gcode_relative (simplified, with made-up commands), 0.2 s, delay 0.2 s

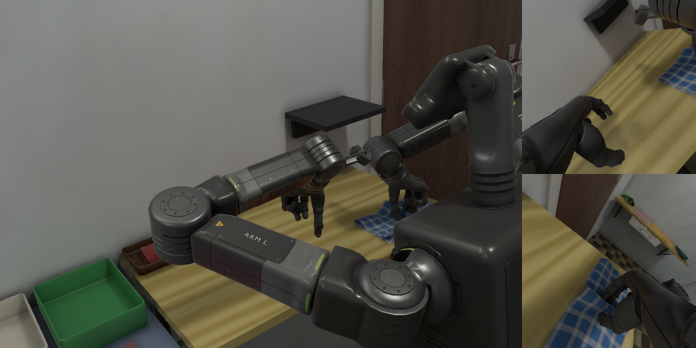R 438 -271 16, 1 0 -100, -1 -100 0, 21, tips 15 25 125, 24 60 126, 7 61 125, -10 40 66, -21 39 60. L 448 32 102, 0 0 -100, -97 25 0, 66, tips 15 -6 125, 24 -87 126, 6 -87 126, -10 -40 66, -21 -39 60. Base. Camera -318 650 672, 76 -50 -41, -58 -81 -8

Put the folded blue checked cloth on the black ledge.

T1 G91 G1 X0.2 Y0.3 Z0.0 A0.0 B0.0 C0.0 S2.2
T1 M100 (thumb) -0.2 2.7 -0.8
T1 M100 (index) 0.1 -4.5 -0.9
T1 M100 (middle) 0.0 -3.1 0.1
T2 G91 G1 X0.0 Y0.0 Z0.0 A0.0 B0.0 C0.0 S66.1
